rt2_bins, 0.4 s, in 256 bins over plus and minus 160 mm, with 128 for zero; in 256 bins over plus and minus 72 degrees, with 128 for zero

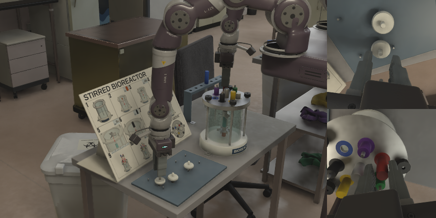R 369 -11 248, 1 0 -100, 49 -87 0, 23. L 333 411 71, 1 0 -100, -86 51 0, 29. Base. Camera -426 1274 782, 60 -69 -40, -76 -65 0

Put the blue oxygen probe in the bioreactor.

0 150 109 151 128 128 124 183 128 128 128 128 128 128 176 128 128 128
